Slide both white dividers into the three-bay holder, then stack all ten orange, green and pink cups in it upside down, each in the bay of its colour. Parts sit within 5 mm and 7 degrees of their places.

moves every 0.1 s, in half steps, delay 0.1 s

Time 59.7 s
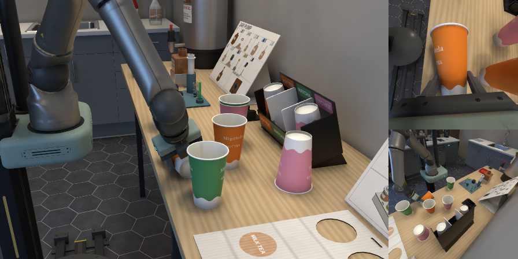C523 R493617476513585551588466534061e438497479

R501476502498500501500
R504450505494500502500
R511428513489498506500
R517414519482498510500
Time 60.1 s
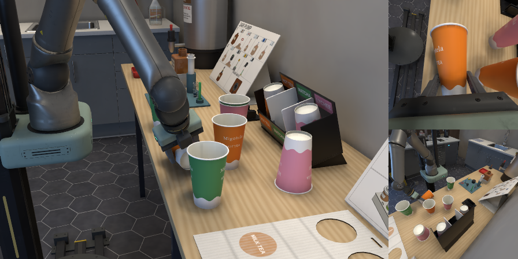C523 R494607477511587548588469536060e436492486

R519406525478500510500
R520406527475500509500
R527410529472500510500
R533414535465502510500
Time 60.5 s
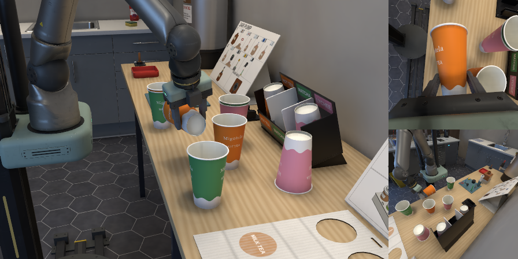C523 R499586483504595530590483540060e430482503

R541424543458502508500
R546432547451502505500
R552438552447502500500
R555438555446502496500
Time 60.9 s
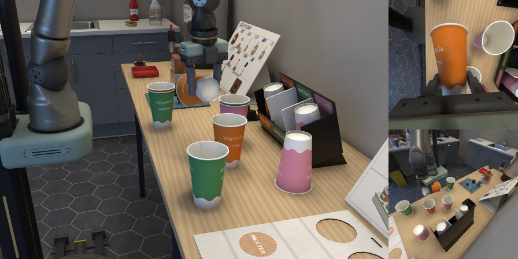C523 R511569495502599488591503541060e426479516

R558442556444502490500
R562448557443502482500
R564460560444502473500
R566472562444500467500e528512543
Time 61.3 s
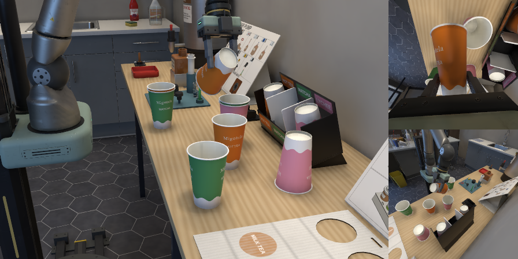C523 R523559506513587452592507537060e429480527

R569482563446496462500
R569488563451494458500
R566496566456490454500
R566504566459488451500
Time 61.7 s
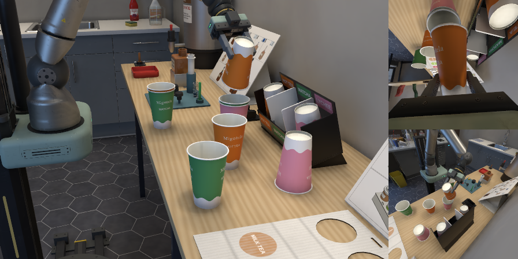C523 R540556523543550425590489543060e437484538

R563514565465486449500
R562522561470484451500
R553520543482490466500
R544516523492494484500
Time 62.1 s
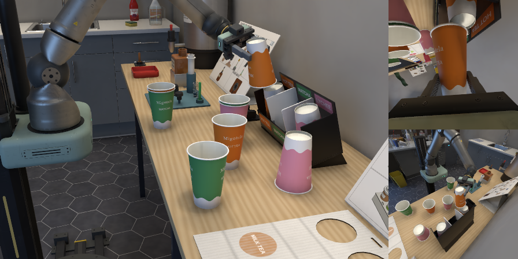C523 R552559535560521423579471554060e448494551

R525508506
hold
hold
hold
hold
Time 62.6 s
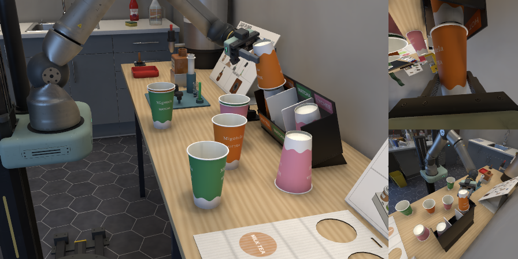C523 R554560535561519423578471555060e450496553

hold
R504514501
R512532504
R519550506
R521560505
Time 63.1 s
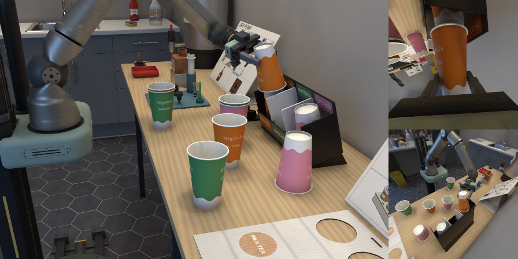C523 R556565536561520423578471555060e454500555

R520564503502500499500
R518560504
R512542504500500500500
R508526504e517518500
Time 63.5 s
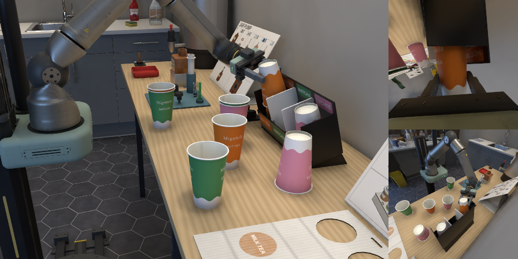C523 R561579537561520423579471554060e461508558

R503512501
R502504499500500500517
R500502500
hold
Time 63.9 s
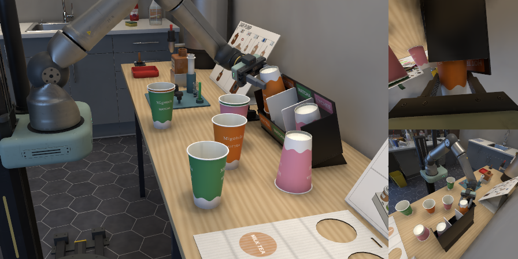C523 R561580537561520423579471554077e462509557

R500500500
hold
hold
R489484510
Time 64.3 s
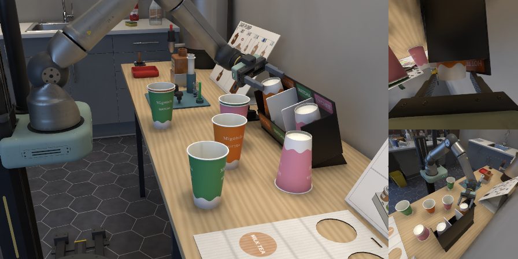C523 R561580537561520423579471554077e462509557

R473468520500500500504
R447458525499498503500
R428458523498494505507
R414462522496492506500
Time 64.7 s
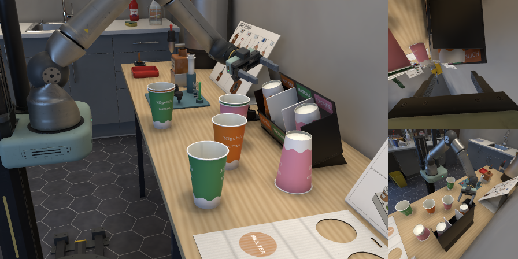C523 R553573541562520424578472556086e453500557

R409468519494492506506
R409470517494492506500
R406470516494494508505
R406472516494494508500
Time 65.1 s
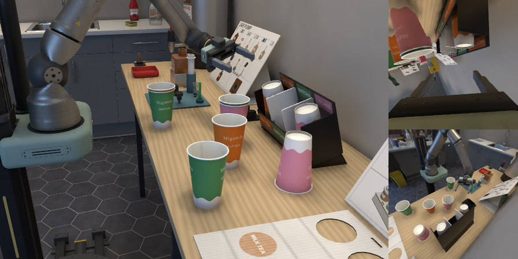C523 R532566546566520428575478562097e438489554

R407472518494492506505
R406470516494492506500
R406470516494492508505
R409470517492492507500
